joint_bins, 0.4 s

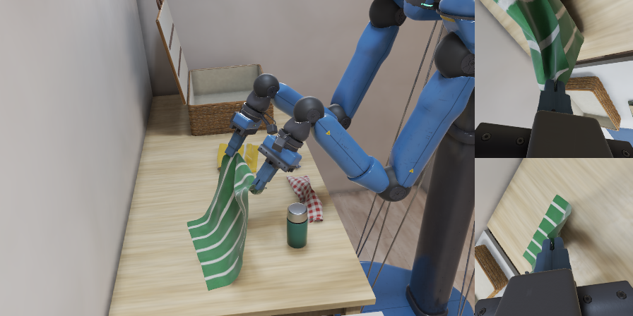R joints -23 24 107 -6 -99 58, 607 -18 252, 52 12 -85, -50 -76 -41, 4. L joints -6 12 129 -12 -105 -134, 552 211 281, 60 14 -79, -62 71 -34, 3. Torso joints 716. Base. Camera 656 1140 926, -5 -86 -52, -99 9 -6

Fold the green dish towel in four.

151 123 162 147 130 95 15 90 133 142 85 127 143 0 128 128 128 128
